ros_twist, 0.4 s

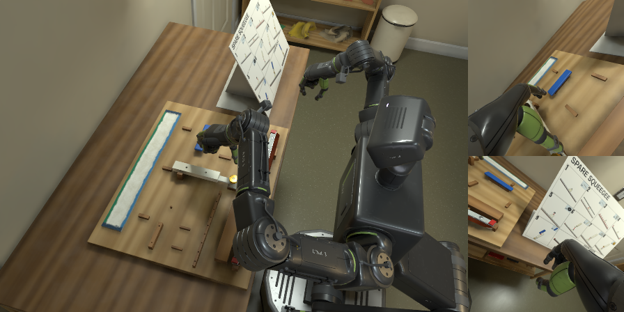R 255 -348 90, 0 1 -100, 98 -21 0, 18, tips 15 24 124, 16 70 125, 6 43 74, -10 40 66, -21 39 60. L 477 -18 95, 0 0 -100, -95 31 0, 96, tips 15 11 123, 24 -105 124, 7 -106 125, -10 -40 66, -21 -39 59. Base. Camera 289 621 945, 13 -59 -79, -96 -27 4

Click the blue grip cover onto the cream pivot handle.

right_twist: {linear: {x: 0.000, y: -0.001, z: 0.000}, angular: {x: 0.00, y: 0.00, z: 0.00}}
right_gripper: {position: 0.017}
right_thumb: {thumb_x: 0.000, thumb_y: 0.000, thumb_z: 0.000}
right_index: {index_x: 0.000, index_y: 0.000, index_z: 0.000}
right_middle: {middle_x: 0.000, middle_y: 0.000, middle_z: 0.000}
right_ring: {ring_x: 0.000, ring_y: 0.000, ring_z: 0.000}
right_little: {little_x: 0.000, little_y: 0.000, little_z: 0.000}
left_twist: {linear: {x: 0.102, y: -0.105, z: -0.007}, angular: {x: 0.00, y: 0.00, z: 0.38}}
left_gripper: {position: 0.057}
left_thumb: {thumb_x: 0.000, thumb_y: -0.048, thumb_z: 0.002}
left_index: {index_x: 0.000, index_y: 0.046, index_z: 0.002}
left_middle: {middle_x: 0.000, middle_y: 0.042, middle_z: 0.000}
left_ring: {ring_x: 0.000, ring_y: 0.000, ring_z: 0.000}
left_little: {little_x: 0.000, little_y: 0.000, little_z: 0.000}
cmd_vel: {linear: {x: 0.000, y: 0.000}, angular: {z: 0.000}}
